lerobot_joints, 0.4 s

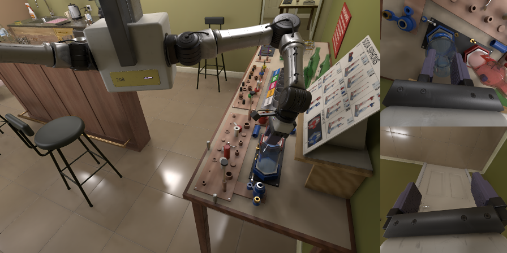R joints 120 39 -105 84 -68 97 -137, 567 -254 485, 0 0 -100, 0 100 0, 94. L joints 68 103 -88 113 103 -69 90, 291 534 196, -2 -26 -96, -100 8 0, 30. Torso joints 456. Base. Camera 863 328 751, -75 -12 -65, -7 99 -10
{"right_j1.pos": 120.2, "right_j2.pos": 39.5, "right_j3.pos": -105.1, "right_j4.pos": 83.6, "right_j5.pos": -67.7, "right_j6.pos": 97.3, "right_j7.pos": -137.5, "right_grip.pos": 100, "left_j1.pos": 67.9, "left_j2.pos": 103.1, "left_j3.pos": -88.5, "left_j4.pos": 113.2, "left_j5.pos": 103.0, "left_j6.pos": -68.7, "left_j7.pos": 90.1, "left_grip.pos": 32, "t1.pos": 455.8, "forward.pos": 0.0, "left.pos": 0.0, "turn_left.pos": 0.0}

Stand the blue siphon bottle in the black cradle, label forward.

{"right_j1.pos": 120.2, "right_j2.pos": 39.4, "right_j3.pos": -105.1, "right_j4.pos": 83.6, "right_j5.pos": -67.7, "right_j6.pos": 97.2, "right_j7.pos": -137.5, "right_grip.pos": 100, "left_j1.pos": 67.7, "left_j2.pos": 103.0, "left_j3.pos": -88.7, "left_j4.pos": 113.1, "left_j5.pos": 102.9, "left_j6.pos": -68.4, "left_j7.pos": 90.0, "left_grip.pos": 28, "t1.pos": 456.0, "forward.pos": 0.0, "left.pos": 0.0, "turn_left.pos": 0.0}
